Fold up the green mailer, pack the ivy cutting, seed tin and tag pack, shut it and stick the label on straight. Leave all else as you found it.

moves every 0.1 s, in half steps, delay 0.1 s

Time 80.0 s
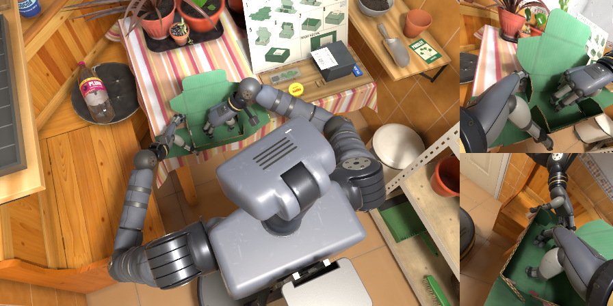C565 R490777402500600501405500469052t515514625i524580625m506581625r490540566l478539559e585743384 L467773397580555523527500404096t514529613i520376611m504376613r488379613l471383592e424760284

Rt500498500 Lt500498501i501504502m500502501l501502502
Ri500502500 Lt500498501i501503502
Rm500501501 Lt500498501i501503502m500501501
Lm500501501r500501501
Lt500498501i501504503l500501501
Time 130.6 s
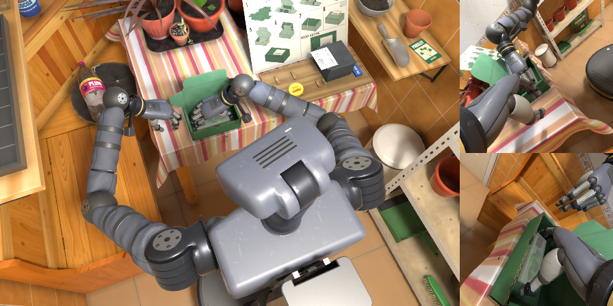C565 R483777413494598516405500469096t516479617i521616619m504615621r487613618l472605601e579742386 L446758396507600502403507476028t515474624i523432626m506432625r490459566l478461559e410733318

hold
hold
Rt501501500i500496501m500498500
Rt498501500i500501500m500501500
Rt503499499i500502499m500502499r500502499l500502499
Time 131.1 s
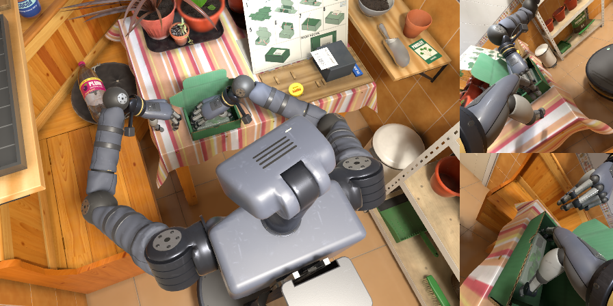C565 R482777413494598516405499469096t516478617i521617619m504615620r487613618l472605601e579742386 L446758396507600502403507476028t515474624i523432626m506432625r490459566l478461559e410733318

Rt502497498i500502498m500503498r500503498l500503498
Rt501497498i500502499r500503498l500503498
Ri500501499
Rt498501500m500501499
hold
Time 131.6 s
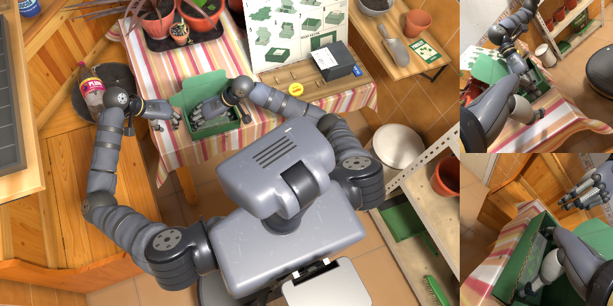C565 R483778413494598516405500469096t517475615i521620617m504618619r487617615l472608599e579742386 L446758396507600502403507476028t515474624i523432626m506432625r490459566l478461559e410733318

R502486499t499500499i500502498m500502498r500502499l500502499
R502464499m500502499
R504438499t500498499i500503497m500502499r500502498l500505496
R507416495i500502499l500506495
R525418499i500499500r501501499
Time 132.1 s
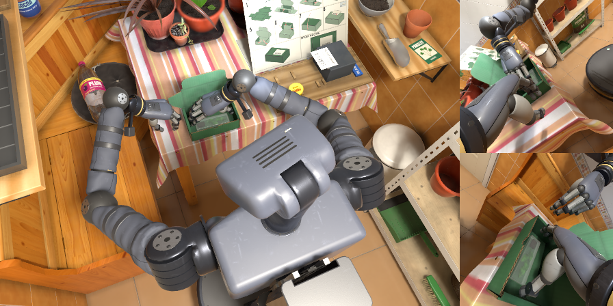C565 R483768412494598517405500469096t516476615i521622614m504621617r487619614l472612596e580740387 L446758396507600502403507476028t515474624i523432626m506432625r490459566l478461559e410733318

R555440509i500498501m500499500r501501500l500503497
R577466518i500498501m500499500
R591484519i500499501l500501499e577482495
R595492520
R596494522
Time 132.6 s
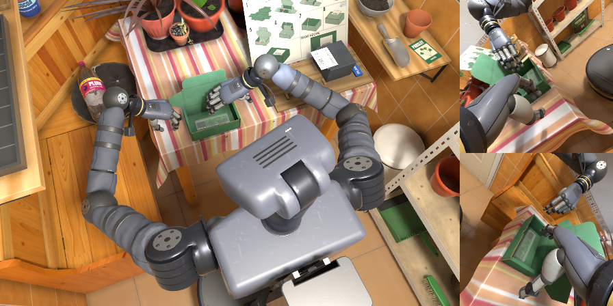C565 R502756415494598517405500469096t516475615i521620615m504620617r488620613l472617592e593733389 L446758396507600502403507476028t515474624i523432626m506432625r490459566l478461559e410733318

R593496527499500498500t500501501i500498501r500498502l500498502
R592498534500500496500t500505503i500496502m500499501
R589498539502500493500t500503503i500494504m500495504r500494504l500497503
R587498544501498491500t500503502r500494504l500496503
R585500549503498490500t500508505i500489507m500488507r500487506l500489508
